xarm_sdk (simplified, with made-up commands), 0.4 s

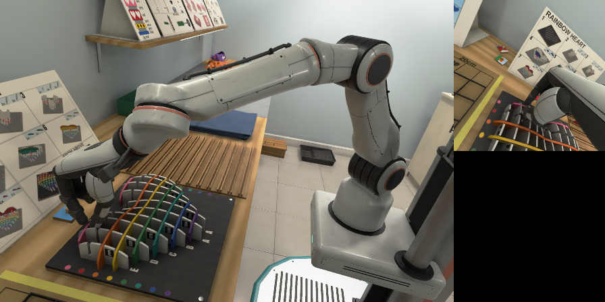R 676 422 893, 6 1 -100, 100 -4 6, 0, tips 21 52 177, 23 81 178, 9 62 99, -14 58 88, -31 56 80. Base. Camera 344 783 1302, 17 -87 -46, -96 -25 12
arm.set_servo_cartesian([676.0, 422.3, 892.7, 176.8, -0.6, 87.9])
arm.set_gripper_position(0)
arm.move_thumb(21.1, 52.0, 176.6)
arm.move_index(22.6, 81.2, 177.9)
arm.move_middle(9.4, 62.1, 98.7)
arm.move_ring(-13.8, 58.3, 88.1)
arm.move_little(-30.7, 56.3, 79.8)
base.move(0.0, 0.0, 0.0)

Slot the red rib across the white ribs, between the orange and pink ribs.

arm.set_servo_cartesian([683.7, 384.6, 941.4, 176.8, -0.7, 87.9])
arm.move_thumb(21.1, 51.0, 176.6)
arm.move_index(22.0, 81.3, 177.8)
arm.move_middle(8.4, 61.5, 102.7)
arm.move_ring(-13.7, 57.8, 93.0)
arm.move_little(-29.9, 55.9, 82.9)
